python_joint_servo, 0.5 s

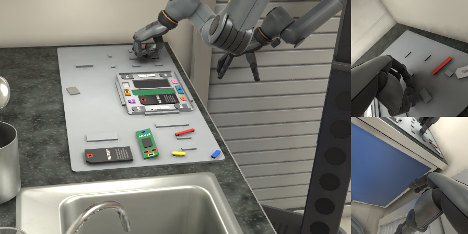R joints -40 35 -45 111 -45 -34 65, 231 -139 767, 0 0 -100, 98 17 0, 96, tips 17 -13 122, 29 106 123, 6 107 125, -18 107 121. L joints 19 14 -61 86 -14 -80 90, 498 2 832, 0 -3 -100, -93 -37 1, 0, tips 17 -37 107, 24 -50 108, 6 -44 69, -13 -41 61. Torso joints 782. Camera -101 1579 1546, 26 -84 -48, -94 -32 5
right.servo_j([-0.693, 0.615, -0.791, 1.939, -0.782, -0.595, 1.129])
right.gripper.move(0.096)
right.move_thumb(0.017, -0.013, 0.122)
right.move_index(0.029, 0.106, 0.123)
right.move_middle(0.006, 0.107, 0.125)
right.move_ring(-0.018, 0.107, 0.121)
left.servo_j([0.333, 0.237, -1.070, 1.504, -0.243, -1.389, 1.579])
left.gripper.move(0.000)
left.move_thumb(0.017, -0.037, 0.107)
left.move_index(0.024, -0.050, 0.108)
left.move_middle(0.006, -0.044, 0.069)
left.move_ring(-0.013, -0.041, 0.061)
torso.move(0.782)

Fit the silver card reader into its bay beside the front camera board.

right.servo_j([-0.693, 0.616, -0.791, 1.940, -0.780, -0.596, 1.128])
right.move_index(0.029, 0.106, 0.124)
left.servo_j([0.408, 0.139, -1.088, 1.460, -0.194, -1.352, 1.559])
left.gripper.move(0.016)
left.move_thumb(0.017, -0.024, 0.108)
left.move_index(0.026, -0.069, 0.109)
left.move_middle(0.006, -0.044, 0.075)
left.move_ring(-0.013, -0.040, 0.067)
